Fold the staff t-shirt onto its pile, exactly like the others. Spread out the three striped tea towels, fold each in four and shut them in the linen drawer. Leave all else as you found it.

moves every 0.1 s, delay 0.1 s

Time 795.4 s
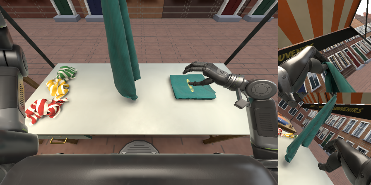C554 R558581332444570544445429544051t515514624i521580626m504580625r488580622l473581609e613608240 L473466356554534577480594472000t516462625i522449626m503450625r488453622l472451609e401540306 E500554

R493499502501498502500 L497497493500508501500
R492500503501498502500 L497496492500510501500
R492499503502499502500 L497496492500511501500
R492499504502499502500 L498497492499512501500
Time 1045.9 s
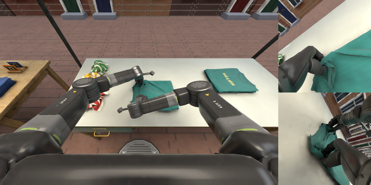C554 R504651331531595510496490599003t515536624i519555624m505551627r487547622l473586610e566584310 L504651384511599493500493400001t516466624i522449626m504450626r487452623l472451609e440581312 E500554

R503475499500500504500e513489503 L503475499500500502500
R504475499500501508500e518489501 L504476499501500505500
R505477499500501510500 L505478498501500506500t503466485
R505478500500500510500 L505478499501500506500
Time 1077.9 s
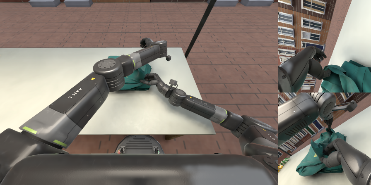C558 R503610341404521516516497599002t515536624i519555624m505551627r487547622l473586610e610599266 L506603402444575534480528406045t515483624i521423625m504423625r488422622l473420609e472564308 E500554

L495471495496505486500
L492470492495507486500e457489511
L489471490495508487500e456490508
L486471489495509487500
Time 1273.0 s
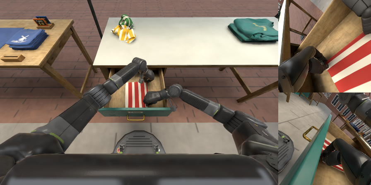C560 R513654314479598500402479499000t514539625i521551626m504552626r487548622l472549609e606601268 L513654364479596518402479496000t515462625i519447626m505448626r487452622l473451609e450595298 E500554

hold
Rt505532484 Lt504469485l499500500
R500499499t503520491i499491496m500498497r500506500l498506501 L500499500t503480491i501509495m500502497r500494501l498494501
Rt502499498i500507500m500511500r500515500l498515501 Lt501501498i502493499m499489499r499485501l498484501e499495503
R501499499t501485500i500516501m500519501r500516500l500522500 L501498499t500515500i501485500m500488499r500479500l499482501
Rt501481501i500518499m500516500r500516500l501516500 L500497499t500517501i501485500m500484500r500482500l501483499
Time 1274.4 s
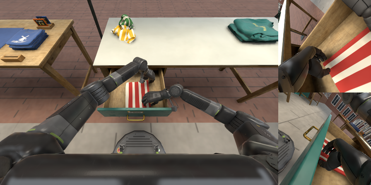C560 R515654314479598500402479499033t515523624i521570625m504571625r487571622l472573609e607600268 L514654364479596519402479496033t515477624i521430625m504429625r487429622l472427609e449591301 E500554

R500498499 L500498499
L501498499
R501498499 L501498499
L501498499
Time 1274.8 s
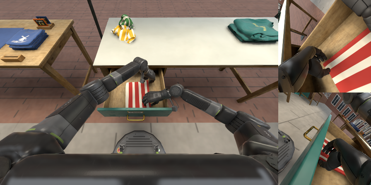C560 R515653314479598500402479499033t515523624i521570625m504571625r487571622l472573609e607600268 L515654364479596519402479496033t515477624i521430625m504429625r487429622l472427609e449590302 E500554

hold
hold
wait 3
R498499500 L498499499
hold
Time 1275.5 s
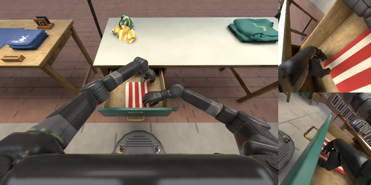C560 R515653314479598500402479499033t515523624i521570625m504571625r487571622l472573609e607600268 L515653364479596519402479496033t515477624i521430625m504429625r487429622l472427609e449590302 E500554

hold
hold
R502489500 L503489498
R505479501 L507479497
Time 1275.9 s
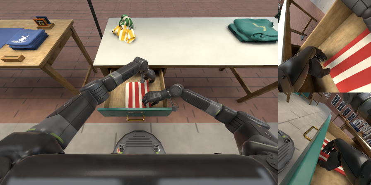C560 R515653314479598500402479499033t515523624i521570625m504571625r487571622l472573609e607600268 L515653364479596518402479496033t515477624i521430625m504429625r487429622l472427609e449590302 E500554

R509470502500501499500e512484503 L506469495501499498500
R511467503500503499500e514481503 L502466494500499497500
R513464505500504499500 L495464494500499495500
R514465506499505499500 L490465493500499493500e472495502
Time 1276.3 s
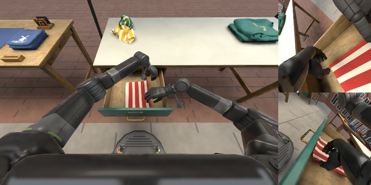C560 R519641315480598501402480502033t515523624i521570625m504571625r487571622l472573609e611594269 L517641362481596519402482495033t515477624i521430625m504429625r487429622l472427609e446588303 E500554

R515466507499506499500 L482467492500498492500
R516468507500506499500 L476467492500498492500
R518469509500506499500 L469469492500498492500
R519471510500506499500 L466471492500499493500
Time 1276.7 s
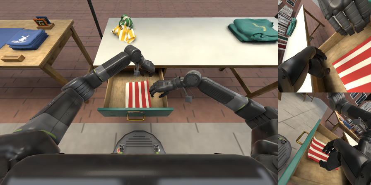C560 R527626319481598502402481511033t515523624i521570625m504571625r487571622l472573609e618585268 L508626359493598519400495492033t515477624i521430625m504429625r487429622l472427609e428587302 E500554

R516476509500505499500 L467476493500499494500
R511483506500503499500 L473483495500499496500
R506491503 L484492497
R502496501500501499500 L494497499499500499500
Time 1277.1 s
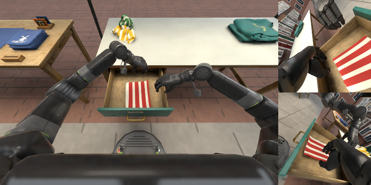C560 R533619322482598503403482516033t515523624i521570625m504571625r487571622l472573609e621581267 L498619357499598520400501490033t515477624i521430625m504429625r487429622l472427609e418587299 E500554

R500499500
R499499499500500500500
R499499499
hold
R499497499 L499496499
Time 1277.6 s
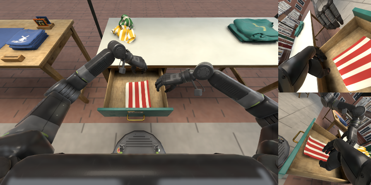C560 R533619322483598503403482517033t515523624i521570625m504571625r487571622l472573609e621581267 L498619357499598519400501491033t515477624i521430625m504429625r487429622l472427609e417587299 E500554

R499492499e497498498 L499491499501500500500e502494498
R499484499e495493496 L499483499e505488496
R499477499e494487496 L500476499e507481494
R500473499e494484496 L500473498e507478495
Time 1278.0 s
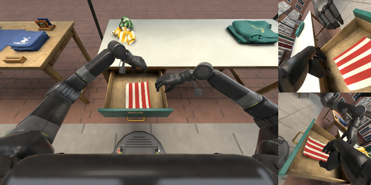C559 R533618324482598503403482517033t515523624i521570625m504571625r487571622l472573609e620582268 L498618359499598520400501491033t515477624i521430625m504429625r487429622l472427609e418587299 E500554

R499471499501500500500e495483497 L499472499e506477496
R499475499e495484497 L499475500e505478496
R499477500e495483498 L499478500e505479496
R499479499e495483498 L499479499e505480495
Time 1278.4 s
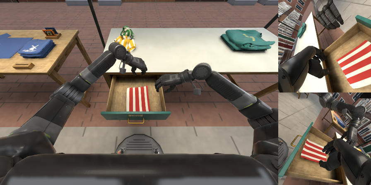C557 R533617329482598504403482517033t515523624i521570625m504571625r487571622l472573609e618586271 L498617363499598520400501491033t515477624i521430625m504429625r487429622l472427609e420589302 E500554

R499479499e496482498 L499479498e504480496
R499479499e496483498 L499479499e504479496
R499480499e496483498 L499480499e504480496
R499480499e496483499 L499480499e504480496
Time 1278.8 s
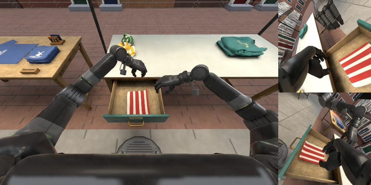C555 R533619332482598504403482516033t515523624i521570625m504571625r487571622l472573609e616588273 L498618367499598520400501491033t515477624i521430625m504429625r487429622l472427609e422589304 E500554

R499479499e496483499 L499479499e504480497
R499479499499500500500e496484499 L500479499e505481497
R500480499e495484499 L500481499e505482497
R499485499e495486497 L499486499e505484496
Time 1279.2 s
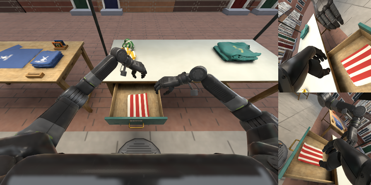C555 R533620334482598503403482517033t515523624i521570625m504571625r487571622l472573609e615590274 L498619369499598520400501491033t515477624i521430625m504429625r487429622l472427609e424591305 E500554

R499492499e496494498 L498492499e504491497
L499497499
hold
L499498499500500500500
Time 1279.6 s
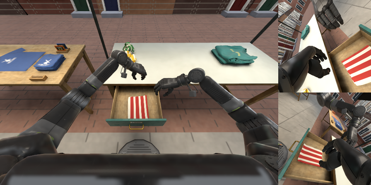C554 R533622335482598503403482517033t515523624i521570625m504571625r487571622l472573609e613593274 L498622370499598519400501491033t515477624i521430625m504429625r487429622l472427609e425593304 E500554

hold
L499498499
Rt500496500i500504500m500504500r500504500l500504500 L497498499500499499500t500504500i500496500m500496500r500496500l500496500
R499498500500501500500t500491500i500509500m500509500r500509500l500509500 L491497497500496498500t500509500i500491500m500491500r500491500l500491500
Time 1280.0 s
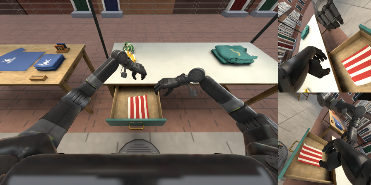C554 R533622335482598503403482517034t515522624i521571625m504571625r487571622l472574609e613593274 L497622370500598519400501490034t515478624i521429625m504428625r487428622l472426609e425593304 E500554

R499496502501503501500 L482495495500491498500t500508500m500492500
R499495503501504501500 L474494494500487497500
R499494502501504501500 L470493493501485496500
R499494503501504502500 L469494492501485496500
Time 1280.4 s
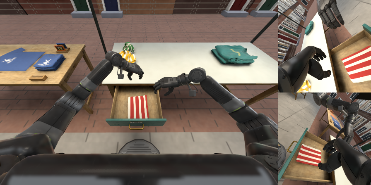C554 R533620336481598504404480521050t515514624i521579625m504580625r487579622l472582609e614593274 L488620368500598520404506474050t515485624i521421625m504421625r487420622l472418609e416596299 E500554

R500494503501504502500 L469493492500485496500
R500495503501504502500 L470494493500484496500
R500494503501504502500 L469493493500484496500
R500494503501504502500 L469493492500484496500
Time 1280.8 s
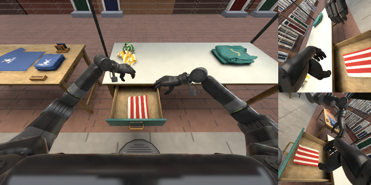C554 R533619338478597507406477526050t515514624i521579625m504580625r487579622l472582609e615593273 L476618365502598521412511453050t515486624i521421625m504420625r487420622l472418609e405599291 E500554

R500494503501505502500 L469493492500484496500
R500495503501505502500 L470494492501485496500
R500495503501504502500 L470494493501485496500
R499494503501504502500 L469494493500484496500
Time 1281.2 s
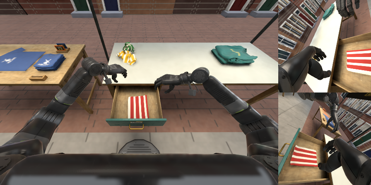C554 R533617340476597510409474532050t515514624i521579625m504580625r487579622l472582609e615593272 L463615362503597522426517435050t515486624i521421625m504420625r487420622l472418609e396600282 E500554

R499494503501504502500 L469493492500484496500
R500495503501504502500 L470493492500485496500
R500495503501504502500 L470494492500485496500
R500494503500505502500 L470494493500484496500
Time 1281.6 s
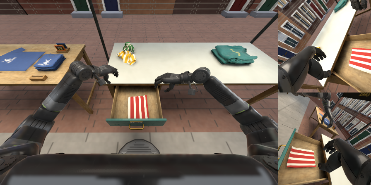C554 R533615342474596512412471537050t515514624i521579625m504580625r487579622l472582609e616593271 L451613359504597523444521420050t515486624i521421625m504420625r487420622l472418609e389600273 E500554

R500494503501505502500 L470493493501484496500
R501495503501504502500 L470493492501484496500
R500495503501504502500 L470494492500485496500
R500495503501504502500 L470494493500485496500
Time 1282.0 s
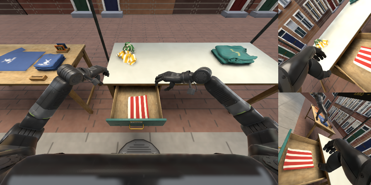C554 R533613344472595515415468542050t515514624i521579625m504580625r487579622l472582609e616593271 L438611356505597525465525410050t515486624i521421625m504420625r487420622l472418609e384600265 E500554

R500495503501504501500 L472494493500485496500
R501496502500503501500 L477495494500488497500
R500497502500502501500 L484496496500492498500
R501498501 L493498498500496500500
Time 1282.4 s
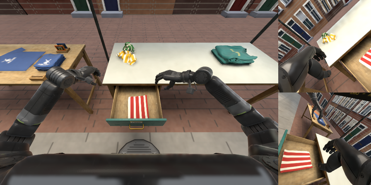C554 R533611345471594516418467546050t515514624i521579625m504580625r487579622l472582609e616593270 L429609354505596526483526405050t515486624i521421625m504420625r487420622l472418609e380599259 E500554

hold
hold
L500499500500500500500
hold
hold
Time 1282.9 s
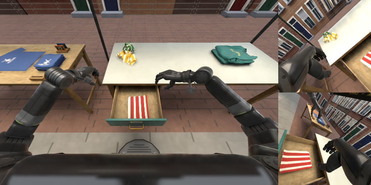C554 R533611345471594517418466546050t515514624i521579625m504580625r487579622l472582609e616593270 L428609354504597526484526405050t515486624i521421625m504420625r487420622l472418609e380599259 E500554

hold
L501500499
hold
hold
L501499500
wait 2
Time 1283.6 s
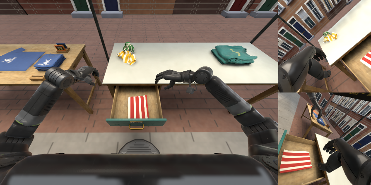C554 R533611345471594517418466546050t515514624i521579625m504580625r487579622l472582609e616593270 L428609354504597526484526405050t515486624i521421625m504420625r487420622l472418609e380599259 E500554

B501497500
B502490500
R502500500 B503481500
B505473500
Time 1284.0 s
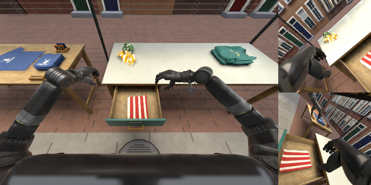C554 R534611345471594517418467546050t515514624i521579625m504580625r487579622l472582609e617593270 L429609354505596526484526405050t515486624i521421625m504420625r487420622l472418609e381599259 E500554

B507464500
B508457500
B509450500
B510445500
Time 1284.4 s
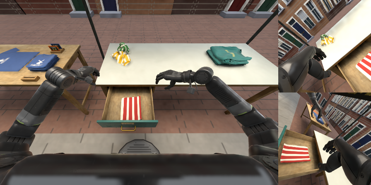C554 R534611345471594517418466546050t515514624i521579625m504580625r487579622l472582609e615593269 L429609354505596526484526405050t515486624i521421625m504420625r487420622l472418609e379599259 E500554

B511441500
B511438500
B511435500
B512436500
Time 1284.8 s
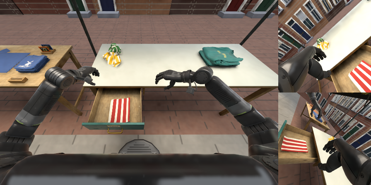C554 R534611345471594517418466546050t515514624i521579625m504580625r487579622l472582609e613593270 L428609354505597526484526405050t515486624i521421625m504420625r487420622l472418609e377599258 E500554

B512435500
B511437500
B511441500
B510447500
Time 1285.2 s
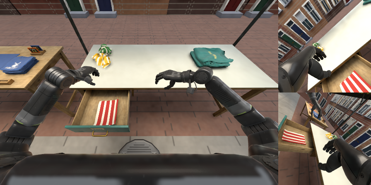C554 R533611345471594517418466546050t515514624i521579625m504580625r487579622l472582609e613593269 L428609354504597526484526405050t515486624i521421625m504420625r487420622l472418609e377599258 E500554

B509451500
B508457500
B506465500
B505472500
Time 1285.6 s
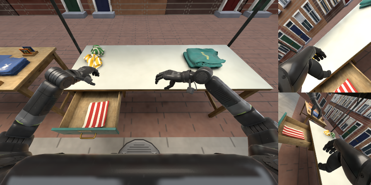C554 R533612345471594516418466546050t515514624i521579625m504580625r487579622l472582609e615593270 L428609354504597526484526405050t515486624i521421625m504420625r487420622l472418609e379599259 E500554

B504481500
B502490500
B502497500
B508500500
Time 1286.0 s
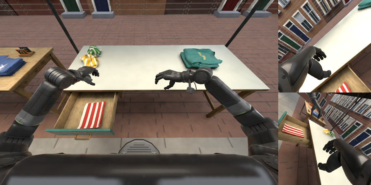C554 R533612345470594516418466546050t515514624i521579625m504580625r487579622l472582609e615593270 L427609354504597526484526405050t515486624i521421625m504420625r487420622l472418609e379599258 E500554

B517500500
R501501503500501500500 B527499499
B535498499
B543497500
